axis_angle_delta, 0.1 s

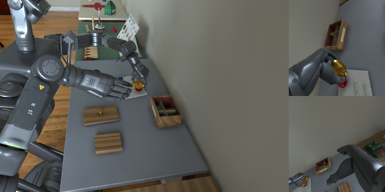R 387 -190 397, 32 77 -55, 91 -41 -4, 96, tips 15 -12 123, 21 106 124, 4 106 125, -13 107 122, -28 104 102. L 484 262 106, -1 20 -98, -81 57 13, 45, tips 15 -5 124, 15 -85 125, 6 -45 62, -10 -43 56, -22 -42 51. Base. Camera 457 -798 782, 5 81 -58, 100 -1 7

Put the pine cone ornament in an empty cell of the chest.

right position: 0.0 0.0 0.0; rotation: 0.90 0.23 0.38 0.1
left position: 2.6 -1.8 0.7; rotation: -0.18 0.00 0.98 17.8; gripper: 3.0; thumb: 0.0 -1.2 0.0; index: 0.1 1.1 0.0; middle: 0.0 0.0 0.0; ring: 0.0 0.0 0.0; little: 0.0 0.0 0.0
